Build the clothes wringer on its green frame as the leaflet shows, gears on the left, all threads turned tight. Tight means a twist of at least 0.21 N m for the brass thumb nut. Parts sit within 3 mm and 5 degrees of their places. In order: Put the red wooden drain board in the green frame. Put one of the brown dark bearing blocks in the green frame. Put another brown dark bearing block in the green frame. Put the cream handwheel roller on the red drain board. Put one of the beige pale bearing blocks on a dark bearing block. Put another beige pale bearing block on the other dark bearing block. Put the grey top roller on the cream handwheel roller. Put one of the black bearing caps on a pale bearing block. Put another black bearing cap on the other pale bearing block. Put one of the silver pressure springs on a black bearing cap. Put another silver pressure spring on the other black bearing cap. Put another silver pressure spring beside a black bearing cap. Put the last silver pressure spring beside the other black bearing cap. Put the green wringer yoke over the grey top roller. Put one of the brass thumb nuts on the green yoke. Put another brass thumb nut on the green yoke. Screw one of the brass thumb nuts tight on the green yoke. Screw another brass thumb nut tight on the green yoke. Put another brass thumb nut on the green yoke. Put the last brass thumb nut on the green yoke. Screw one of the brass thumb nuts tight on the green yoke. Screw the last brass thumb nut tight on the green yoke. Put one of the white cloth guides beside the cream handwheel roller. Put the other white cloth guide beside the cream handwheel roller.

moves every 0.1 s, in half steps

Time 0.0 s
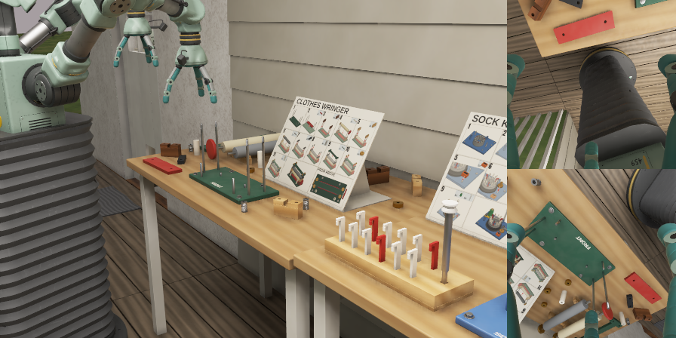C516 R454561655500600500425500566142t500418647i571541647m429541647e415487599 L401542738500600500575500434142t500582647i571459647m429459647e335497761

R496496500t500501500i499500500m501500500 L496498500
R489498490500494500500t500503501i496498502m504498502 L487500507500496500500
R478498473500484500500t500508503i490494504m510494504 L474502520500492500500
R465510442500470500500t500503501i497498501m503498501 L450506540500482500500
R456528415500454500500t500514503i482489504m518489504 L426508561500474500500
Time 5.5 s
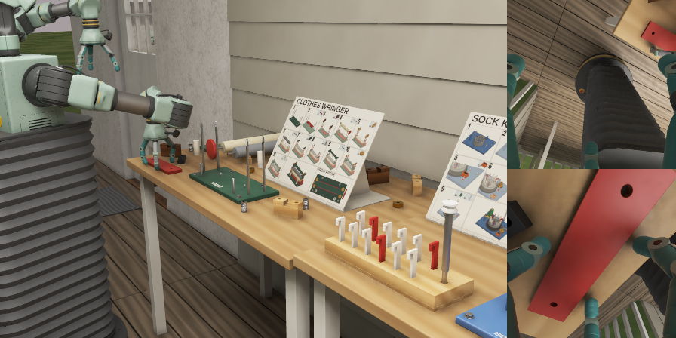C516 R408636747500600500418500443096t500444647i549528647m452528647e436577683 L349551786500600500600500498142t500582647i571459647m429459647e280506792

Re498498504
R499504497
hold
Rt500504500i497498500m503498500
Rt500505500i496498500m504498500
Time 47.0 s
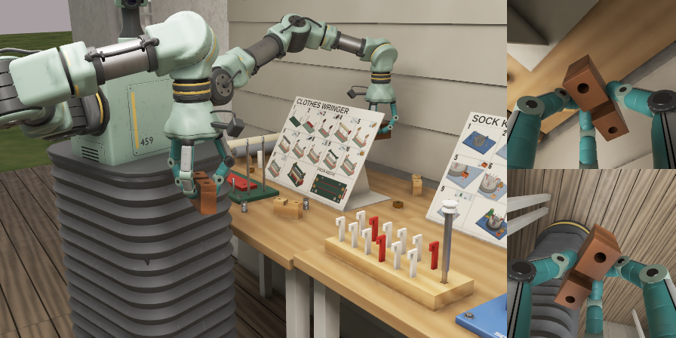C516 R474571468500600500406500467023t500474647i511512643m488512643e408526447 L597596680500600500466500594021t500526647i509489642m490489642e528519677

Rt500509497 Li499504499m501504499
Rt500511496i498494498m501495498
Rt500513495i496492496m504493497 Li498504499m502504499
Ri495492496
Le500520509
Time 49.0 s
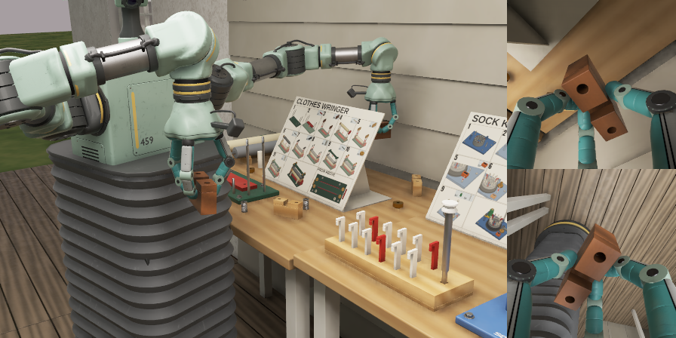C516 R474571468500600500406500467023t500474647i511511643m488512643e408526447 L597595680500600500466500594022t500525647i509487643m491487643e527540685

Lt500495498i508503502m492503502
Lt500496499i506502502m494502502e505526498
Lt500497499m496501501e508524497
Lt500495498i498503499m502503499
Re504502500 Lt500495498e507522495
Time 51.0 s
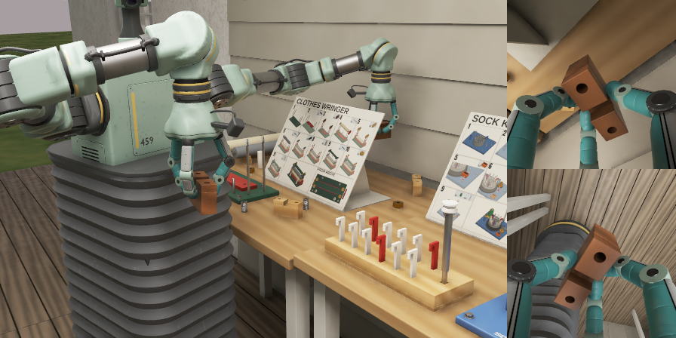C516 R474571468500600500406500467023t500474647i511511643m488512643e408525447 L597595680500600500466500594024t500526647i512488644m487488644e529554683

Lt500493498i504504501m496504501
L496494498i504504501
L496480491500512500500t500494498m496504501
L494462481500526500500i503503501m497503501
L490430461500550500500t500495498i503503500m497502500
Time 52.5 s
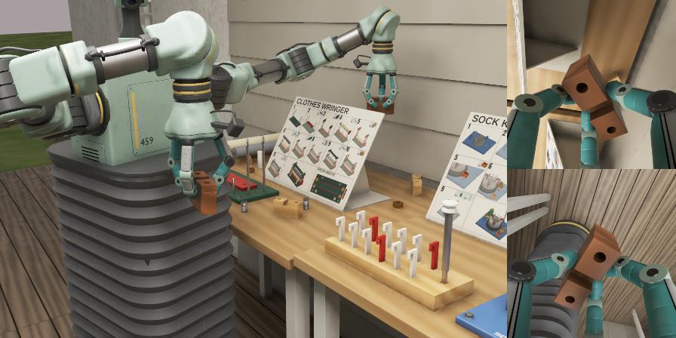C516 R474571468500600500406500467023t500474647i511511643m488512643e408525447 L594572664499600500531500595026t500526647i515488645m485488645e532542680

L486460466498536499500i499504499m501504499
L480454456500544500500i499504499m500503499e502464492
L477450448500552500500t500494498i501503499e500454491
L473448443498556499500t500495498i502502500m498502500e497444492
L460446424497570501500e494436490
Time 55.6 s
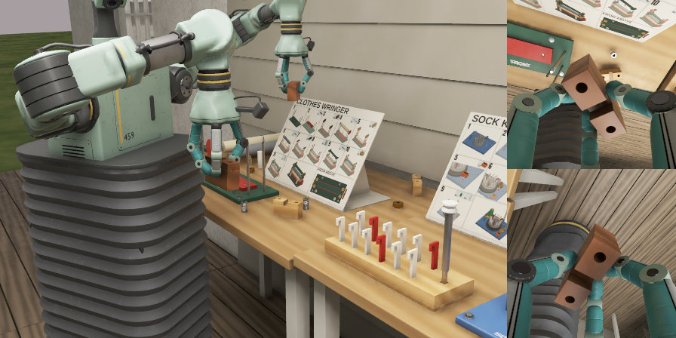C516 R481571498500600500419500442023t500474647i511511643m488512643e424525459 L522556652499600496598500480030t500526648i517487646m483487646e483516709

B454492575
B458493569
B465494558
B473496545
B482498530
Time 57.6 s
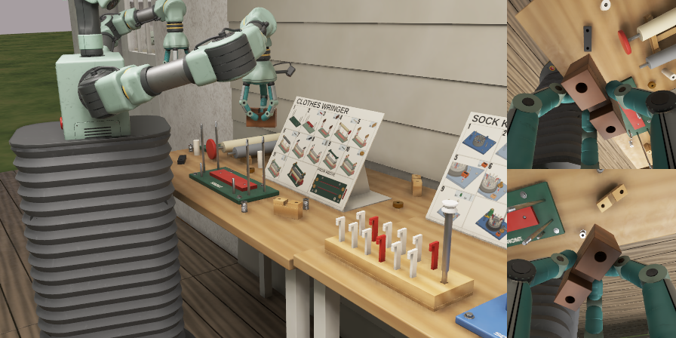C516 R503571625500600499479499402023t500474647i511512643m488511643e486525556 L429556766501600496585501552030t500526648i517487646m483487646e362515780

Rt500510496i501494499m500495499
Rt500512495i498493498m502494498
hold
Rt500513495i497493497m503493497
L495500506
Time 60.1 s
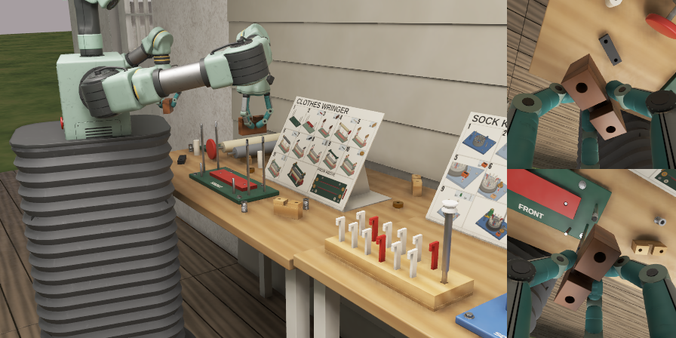C516 R498581647497600505544506410022t500474647i511511643m488511643e494530576 L415585773502600496600498498030t500526648i517487646m483487646e353563785

R492506512502484501500 L513630480501558498500e475536487
L537586454501556498500e508484506
L552532434502548496500e534422522
L558488426502542496500
R499498497 L559466420500536496500e569296519
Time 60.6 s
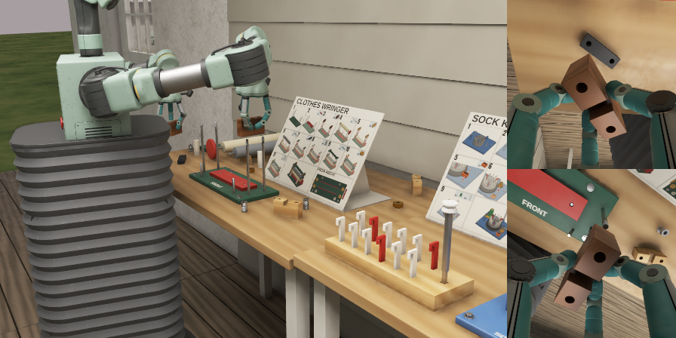C516 R497583650496600505552506415022t500474647i511511643m488511643e494531577 L422605766501600497591497458030t500526648i517487646m483487646e354557786

L561456412499534497500e592284504
L565448403497534496500
L577442389497538496500
L584440379497542496500
L590438373499544497500
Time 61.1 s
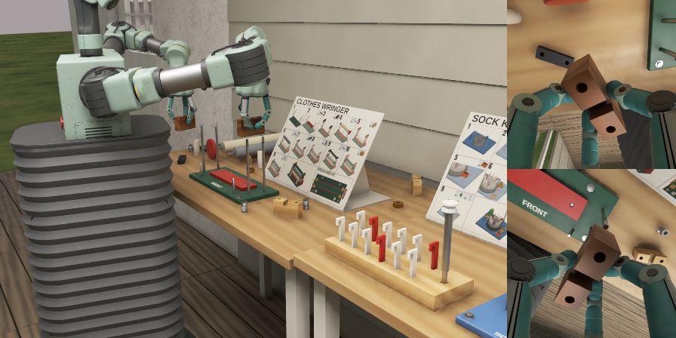C516 R497583650496600505552506415022t500474647i511511643m488511643e494531577 L436595746502600496576496436030t500526648i517487646m483487646e377519783

L589440370499544497500
L584444379499540497500e636432439
L574450390497536496500e617454443
L559458411497528496500e592472453
L543468434499522497500
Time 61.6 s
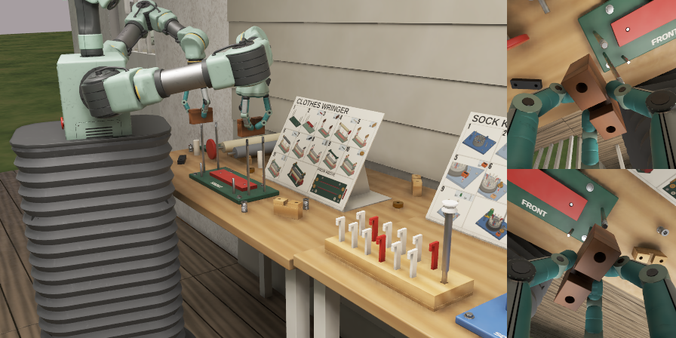C516 R497583650496600505552506415022t500474647i511511643m488511643e494531577 L453585722502600495555495417030t500526648i517487646m483487646e404503771

L524480463
L509490482
hold
hold
hold
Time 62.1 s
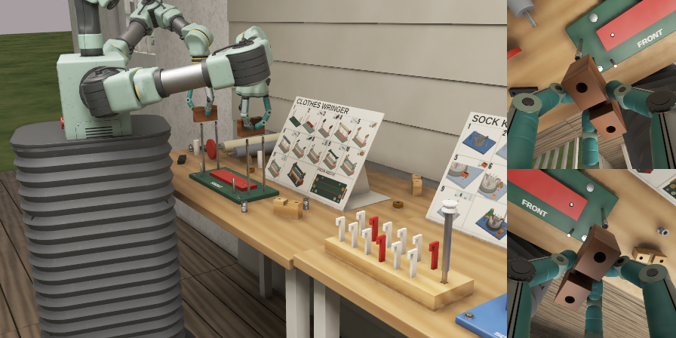C516 R497583650496600505552506415022t500474647i511511643m488511643e494531577 L456583717502600495551495414030t500526648i517487646m483487646e408501768

hold
hold
L497496501
hold
hold
L498498499
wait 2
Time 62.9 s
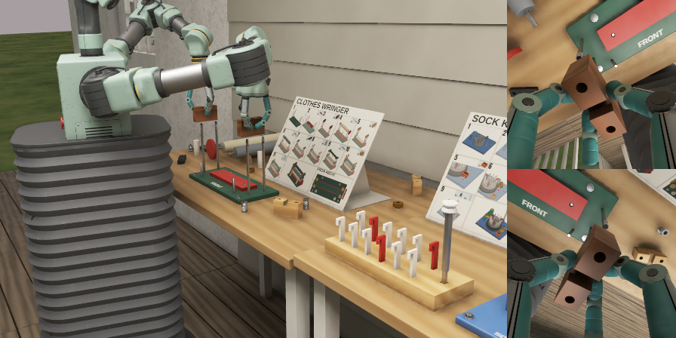C516 R497583650496600505552506415022t500474647i511511643m488511643e494531577 L456583718502600495551495414030t500526648i517487646m483487646e408501768

R500498500 L500498500
R504500502501500498500 L504498502503498499500
R507504504 L508498502506498501500
R510506503 L508500502508498502500
R510506503501502498500 L509500500508498502500
R510504503502502496500 L508500502506498501500
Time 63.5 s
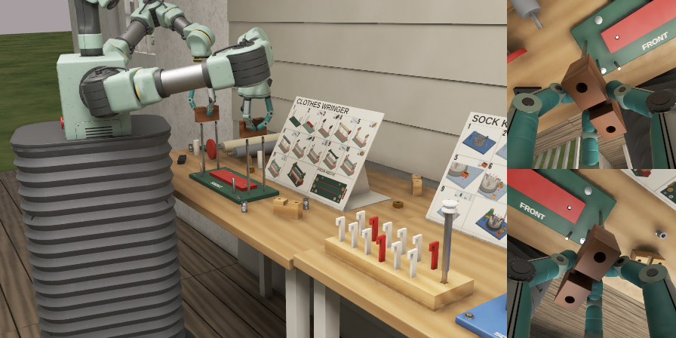C516 R498584651497600506552506415022t500474647i511511643m488511643e494532578 L458583718502600498552498414030t500526648i517487646m483487646e410500766

R505504503 L506500501504498500500
R502504501 L502502501
R498506499 L498506499
R496508498 L498510499
R496510498 L498512499
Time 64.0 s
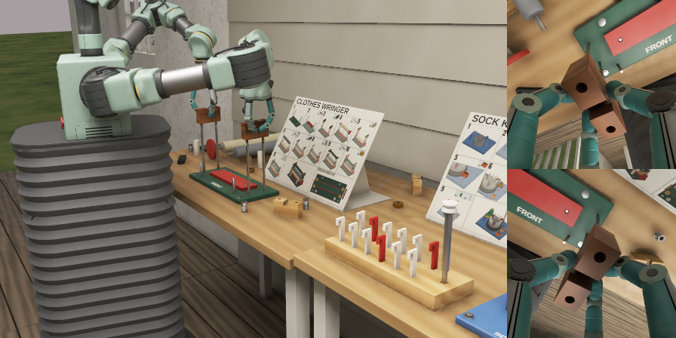C516 R500586651499600506552506415022t500474647i511511643m488511643e495533578 L459585719501600501553500415030t500526648i517487646m483487646e412500765

R498510499 L498510499
R498506499
hold
hold
hold
R498514499502500501500 L496514498496500498500
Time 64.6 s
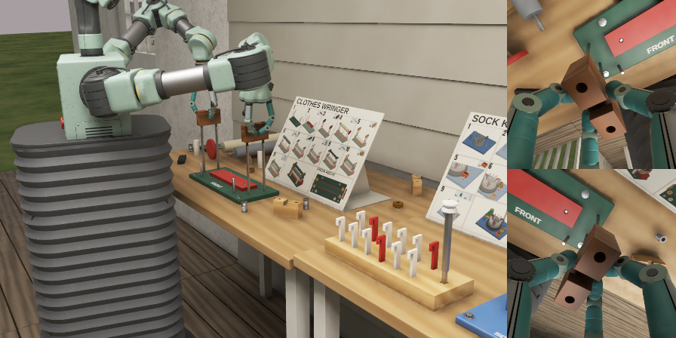C516 R500587651499600506552506415022t500474647i511511643m488511643e495534578 L459586719501600501553500415030t500526648i517487646m483487646e413500765

R499532497506500505500 L496532498491500495500
R500554496516500513500 L496554500480500490500
R501568494528500519500 L495566504469500482500
R501576494537500524500 L493576505458500476500e439598576
R501582494541500525500 L493580505454500472500m500503500e431596570
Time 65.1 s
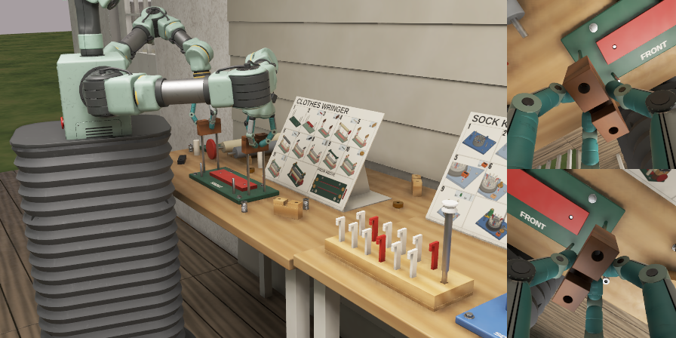C516 R500596651491598516551518416022t500474647i510511643m489511643e495546571 L459595719508599489552486416030t500526648i517487646m482487646e408512774

R501582494536500523500t500514495i497493498m503493498 L494582504457500474500e442578551
R500584496527500518500t500516494i496491497m504492497 L495582502466500478500t500495498e469554529
R499584497517500511500 L498582499478500486500e508530506
R498588499t500516494i497492498 L499584497e538512492
R498588499i499492499m501493499 L499582497t500493497i499505499m501504499e556510483
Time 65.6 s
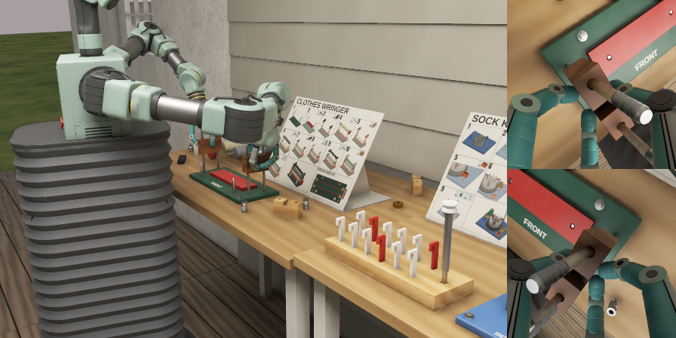C516 R500615651479591536547541422022t500472648i508512642m491512642e491563563 L458614719522591464548458423032t500528648i517485646m483486646e402522780

R498586499t500515494 L499580497t500491497i497507498m503506498
R496572498i500493499m500493499 L499570497t500489496i495508497m505507497
R496556500t500514494i500494499m500494499 L499554497t500488496i493508497m506507497e534530495
R496534500t500510496i505496501m496498501 L499532497t500492497i498505498m502505498e526516493
Rt500502498i513501504m488503504 Lt500500498i506500500m494500500e517506493
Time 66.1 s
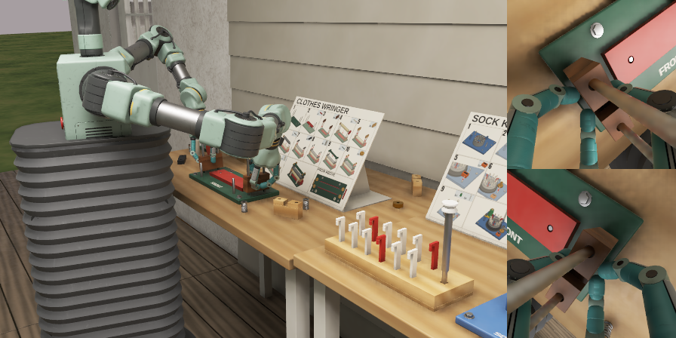C516 R500629651479591536547542422023t500472647i508512642m491512641e489571563 L458628719522591464548458423031t500527648i515486646m484485646e411527779

Rt500496499i519505505m483506505 Lt500505499i512497501m489497501
R498500499t500495499i520505504m483506504 Lt500506499i513496501m487497501
Rt500495499i516504502m488502502 Lt500505500i512498501m488498501
Rt500498500i506501501m494500501 Lt500502500i505500501m495500501
Ri501500500 Li501501500
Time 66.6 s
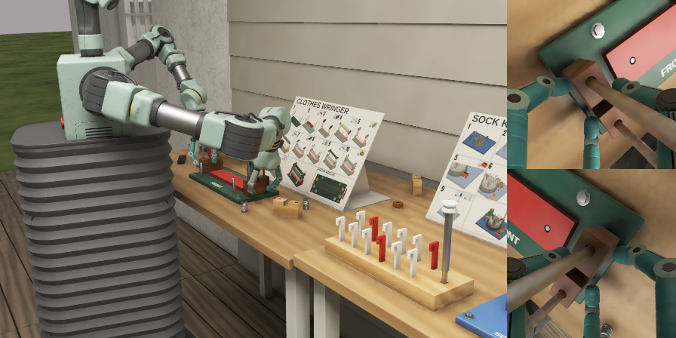C516 R500630651478591536547542422051t500467646i530517647m472517646e489572563 L459629719522590464548457423051t500533646i529483646m471483646e411527778

Ri498499500 Lm501500500
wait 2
R498478499 L496478498
R498456499 L496456498
R499424497 L490424506502500501500
R500400496498500499500 L481404520
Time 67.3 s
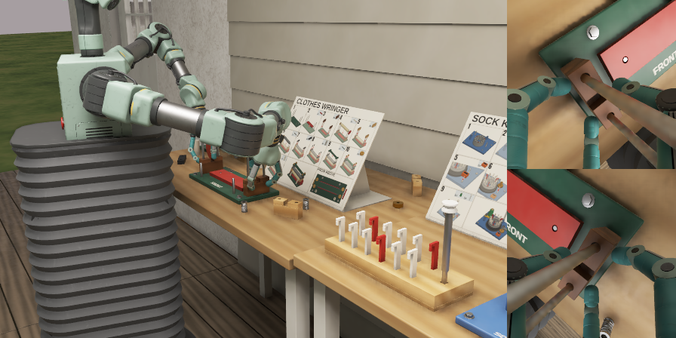C516 R500624651478591536547542422050t500467646i529516647m471517647e490569563 L458623720522590464548457423051t500534647i529483646m471483647e408523778

R504374493496500498500 L463390542504500502500
R505356489493500496500 L445384559505500503500t500501500i501499500m499500500
R506346483491500495500 L431382573505500503500e340484524
R507344481489500495500 L426384579505502503500e335506519
R507348477488498494500 L425386581504502505500m499499500e339546521
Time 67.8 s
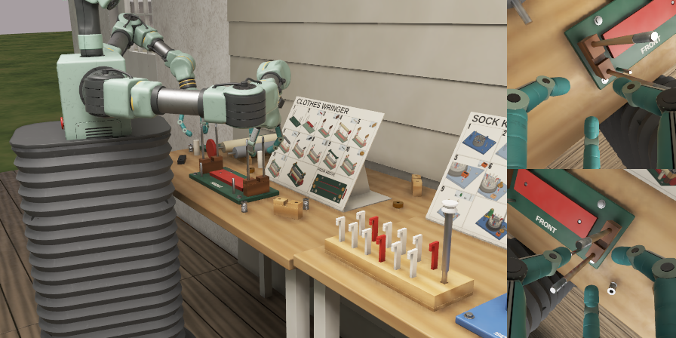C516 R501596649481593532548537421050t500467646i529516647m471517647e492551563 L448600732522592467548460422053t500534647i530483646m470483647e379515782

R507354472488498494500 L425390581506502505500t500501500i501500500m499499500e358590522
R507374456485500490500 L426396579e388626521
R503400437480500487500 L426404579506500505500e422632516
R501436424474500485500 L428412575506500505500t500501500i501499500m499499500e461630511
R500480426471500483500 L430422572508500506500t500501500
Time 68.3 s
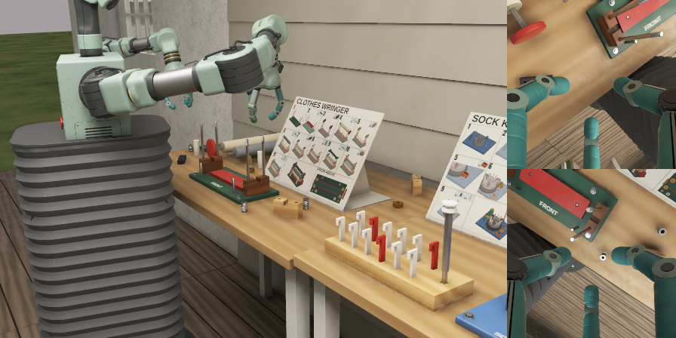C516 R503572639488597520550524417050t500467646i529516647m471517647e490531561 L433579749520593469548463420055t500535647i531483646m469482647e356540786

R501522433471500483500 L431430568508500506500
R500544446474500485500 L436440564t500502500i502499500m498499500
R501538462481500488500 L444456552506500505500
R500524478488500494500 L455472540m499500500
R497514487493500496500 L463482533
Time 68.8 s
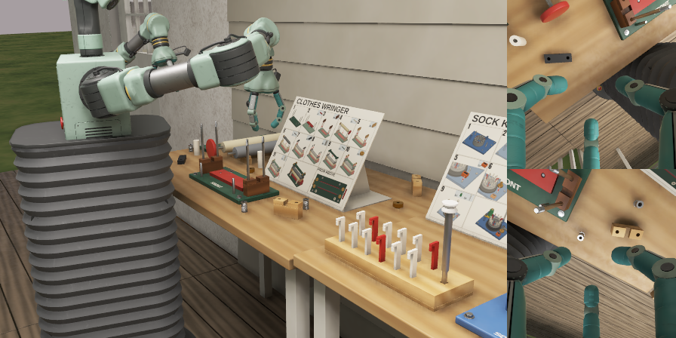C516 R504577628498600504552505414050t500467646i529516647m471517647e488528558 L421568761518594472548467418059t500538647i533481646m468481647e356555786

R496510491495500497500 L467486530504498505500
R497510492 L468486528
R500510491497500496500 L468486527
R500510491496500498500 L468486527504500502500
R497508492 L468494527t500502500i501499500m499499500
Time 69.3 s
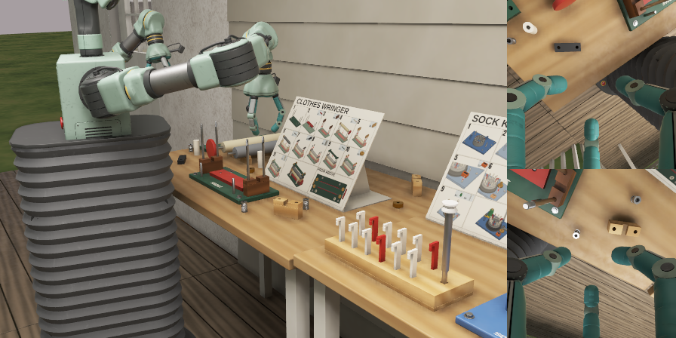C516 R503580627500600501552501414050t500467646i529516647m471517647e488528558 L415566767516595474549469418059t500538647i533481646m467481647e353556786

R496504494498500499500 L466512527505502503500
L465530529505502503500t500501500
L463542528506500505500
L463546528506500505500t500501500i502499500m498499500
L471572526506500505500e454528481
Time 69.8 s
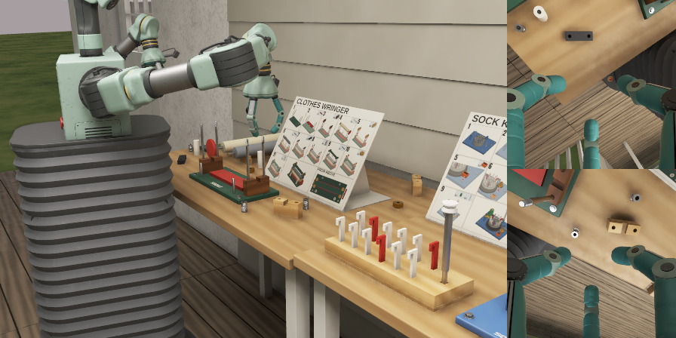C516 R503581626500600500552500414050t500467646i529516647m471517647e488529558 L408572774514596477549473417062t500539647i534480646m466480647e345558783

L480608521507502504500t500502500e450544475
L503640517507502504500t500502500i502499500m498499500
L523650516509502505500
L561632522511502505500t500503500i503499500m497499500
L595604529513502505500t500501500i501500500m499500500
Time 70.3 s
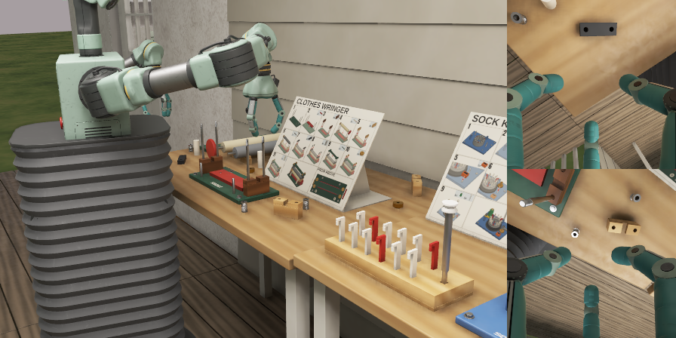C516 R503581626500600500552500414050t500467646i529516647m471517647e488529558 L410598779510598482549480415068t500542647i536479646m464479647e340568779

L621570531512502504500t500503500i503498500m497498500
L631544529512500504500
R499498497 L634524528512500504500t500503500i503498500m497498500e636310538
L642514525512498504500e665306519
L656514519510500503500t500502500i502499500m498499500
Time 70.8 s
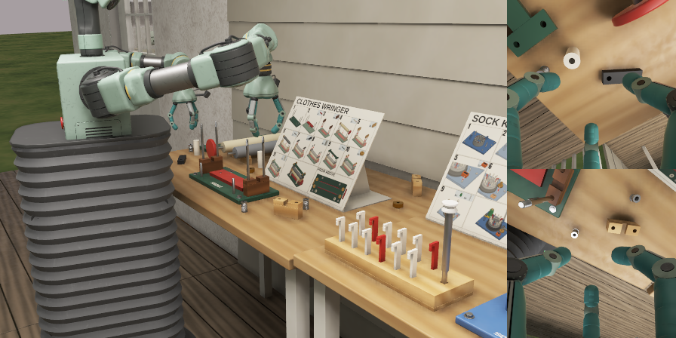C516 R503581626500600500552500414050t500467646i529516647m471517647e488529558 L435609786505599490549489413075t500545647i540477646m461477647e363541787

L672516511510500503500t500502500
L673518510508502502500t500502500i502499500m498499500e714436463
L672518507510502503500e710462445
L663516507509502500500t500502500e696488436
L639512501509502500500
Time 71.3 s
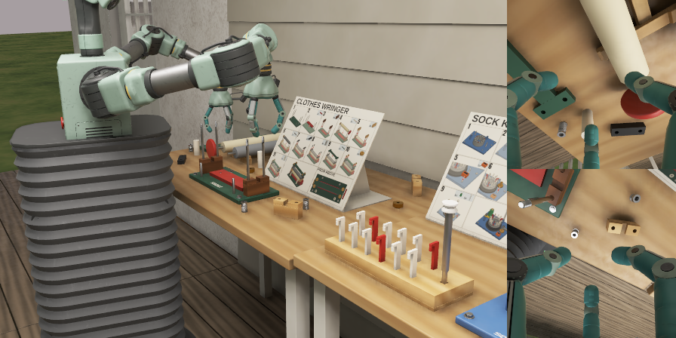C516 R504581626500600500552500414050t500467646i529516647m471517647e488529558 L470614789501600496549496413080t500548647i541476646m459476647e406525780

L611510498506502501500t500501500e640508432
L589508496e631494419
L569502497505502498500e617482416
L546498499
L521494498
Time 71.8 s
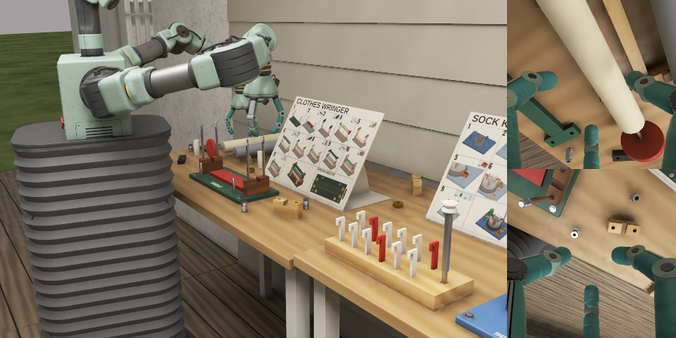C516 R503581626500600500552500414050t500467646i529516647m471517647e488529558 L489617789500600499548499412080t500549647i542476646m459476647e431524765

hold
hold
hold
hold
hold
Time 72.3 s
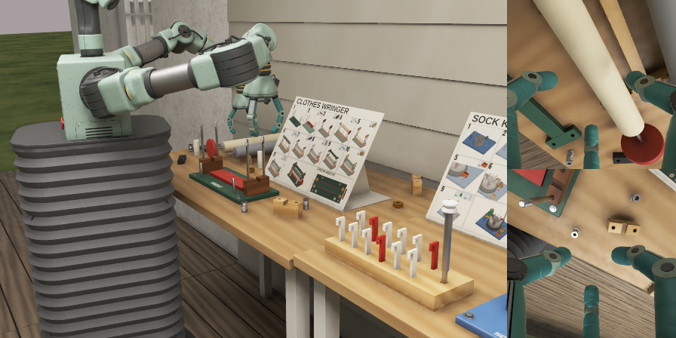C516 R503581626500600500552500414050t500467646i529516647m471517647e488529558 L490616789501600500548499412080t500549647i542476646m459476647e431524765

hold
L474480494e481486511
L452464489e456464520
L427444485e431438525
L413434480e418430523
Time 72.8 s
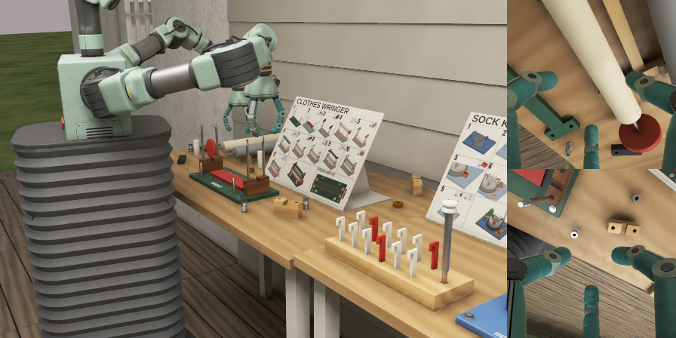C516 R503581626500600500552500414050t500467646i529516647m471517647e488529558 L484612788501600500547499412080t500549647i542476646m459476647e425518767

L395422478e396430528
L383414474e379430526
L371408472
L364406471
L360406471
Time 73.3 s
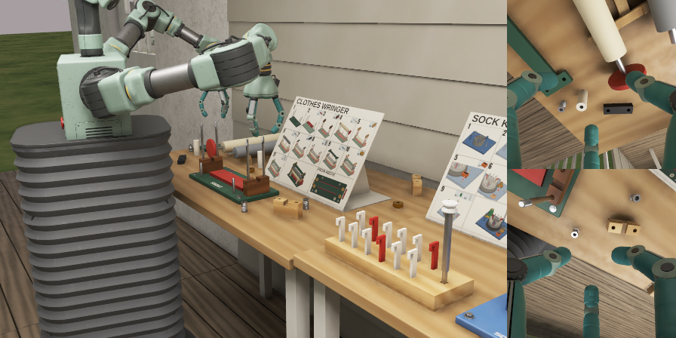C516 R503581626500600500552500414050t500467646i529516647m471517647e488529558 L464597783502600500547499412080t500549647i542476646m459476647e398502772

L357408472
L356410474
L354414473
L352418474500498504500
L349422475
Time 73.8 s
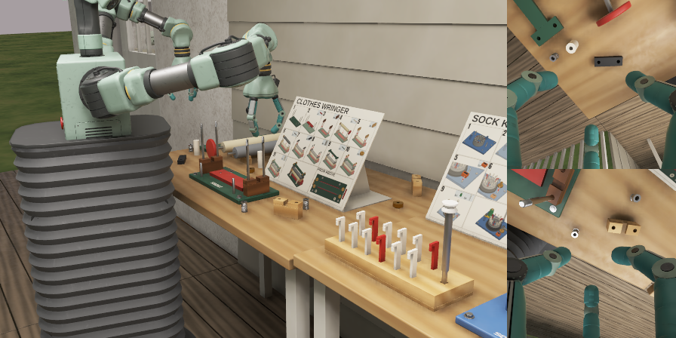C516 R503581626500600500552500414050t500467646i529516647m471517647e488529558 L431578778502600500547499412080t500549647i542476646m458476647e365492768

L346426475
L345432474e351490431
L341442477e345520434
L337452480e339554442
L335472485e341582446
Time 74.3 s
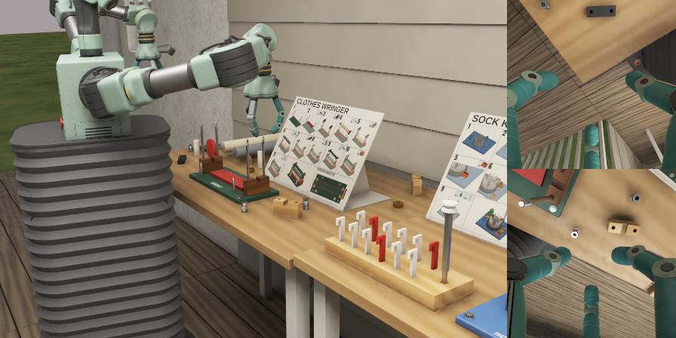C516 R503581626500600500552500414050t500467646i529516647m471517647e488529558 L399565773502600500548500412080t500549647i542476646m458476647e331493755

L336494488e352600447
L347534496e374600447
L366572503e398600454
L407610515e432598483
L447636525e464592513
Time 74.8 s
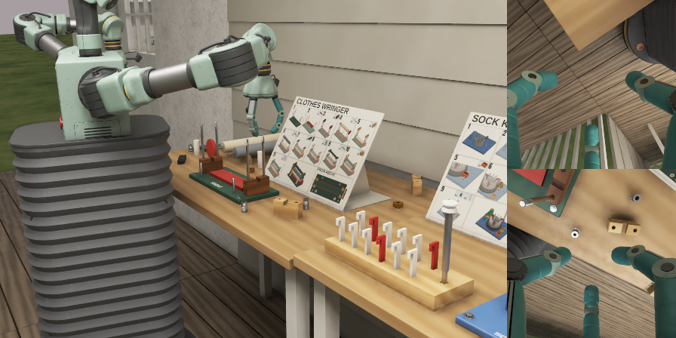C516 R503581626500600500552500414050t500467646i529516647m471517647e488529558 L370573773502600500548499412081t500549647i542476646m458476647e305514744

L493648535e501582550
L528648541e529574575
L566636543
L593618543
L617594539
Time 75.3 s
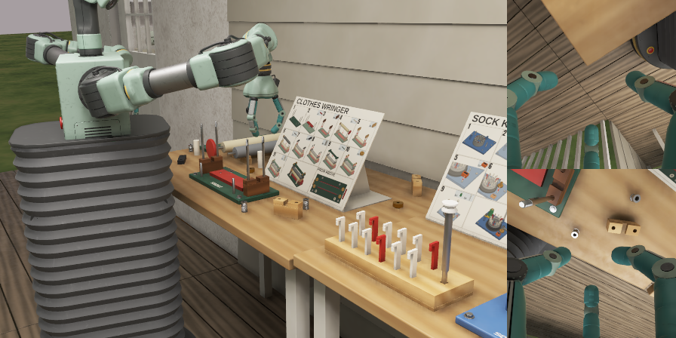C516 R503581626500600500552500414050t500467646i529516647m471517647e488529558 L376603781500600499548499412081t500549647i542476646m458476647e311530760

L634570537e624560613
L648548531e633562604
L657532526e641566592
L663520520
L663512516
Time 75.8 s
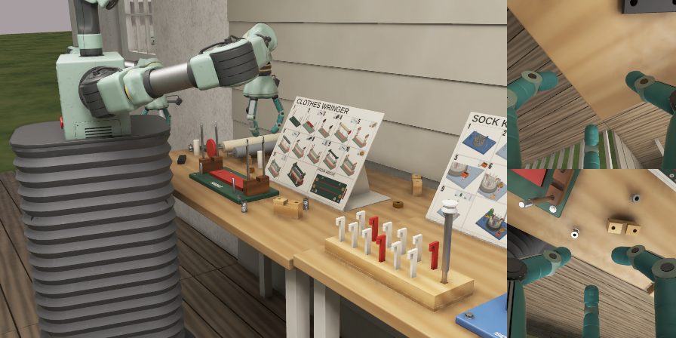C516 R503581626500600500552500414050t500467646i529516647m471517647e488529558 L407615788500600500548500412081t500549647i542476646m458476647e338543781

L663506511
L663502507
L665500503
L665498501
L666498500
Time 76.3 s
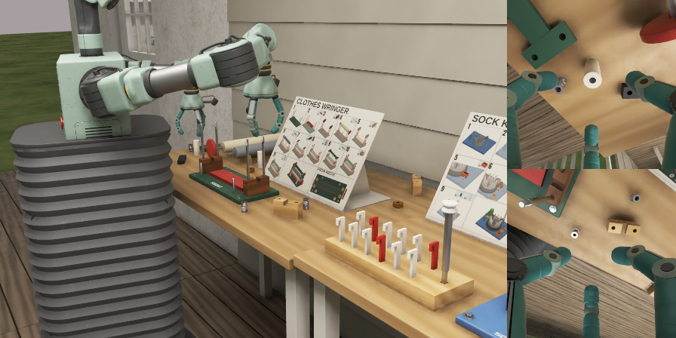C516 R503581626500600500552500414050t500467646i529516647m471517647e488529558 L442616790500600499548500412081t500549647i542476646m458476647e371554788

L666498497
L665500494
L661500492
L652500492503500499500
L636498493
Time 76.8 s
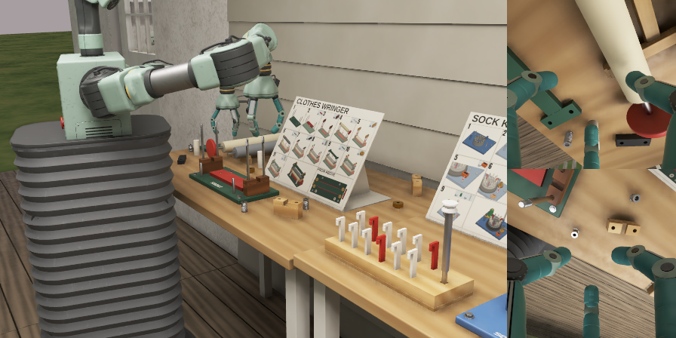C516 R503581626500600500552500414050t500467646i529516647m471517647e488528558 L476617790499600499548500412081t500549647i542476646m458476647e406559783

L607498492
L577498494
L543498495
hold
hold
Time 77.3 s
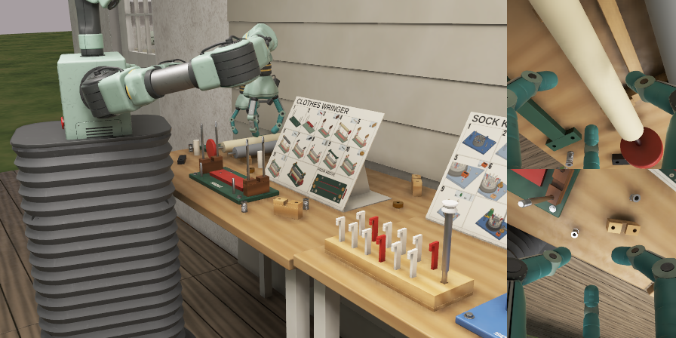C516 R503581626500600500552500414050t500467646i529516647m471517647e488528558 L493617789499600500548500412081t500549647i542476646m458476647e423558774

hold
hold
hold
L501510498
L501524498
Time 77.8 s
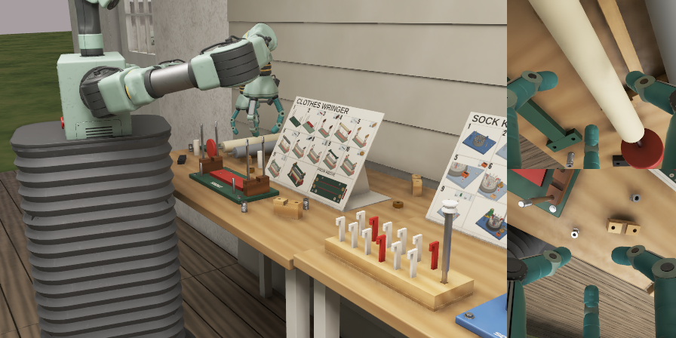C516 R503581626500600500552500414050t500467646i529516647m471517647e488528558 L493618789500600500548500412081t500549647i542476646m458476647e423558774

L502540496
L499548497
L499552497
L499550497
L497544496500502500500
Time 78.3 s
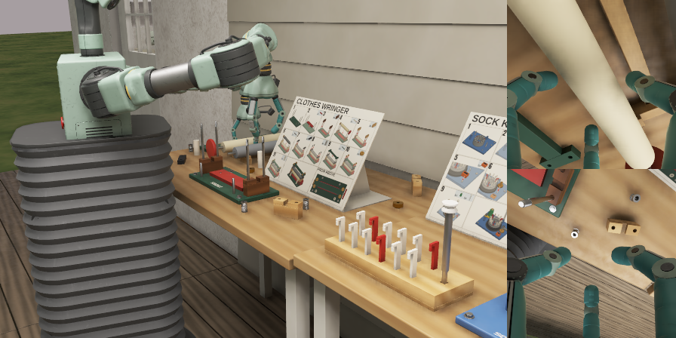C516 R503581626500600500552500414050t500467646i529516647m471517647e488528558 L493627789500600500548500412081t500549647i542476646m458476647e424564773

L496536498
L496526498
L498518499
L498510499
hold
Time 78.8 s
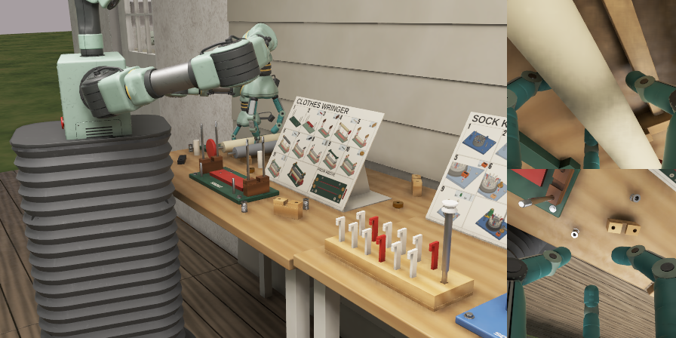C516 R503581626500600500552500414050t500467646i529516647m471517647e488528558 L493634789499600500548500412081t500549647i542476646m458476647e425567772

hold
L497496496t500496500i496502500m504502500
Lt500495500
Lt500495500i496502500m504503500
Lt500495500i496502500m504503500
Lt500495500i496503500m504503500
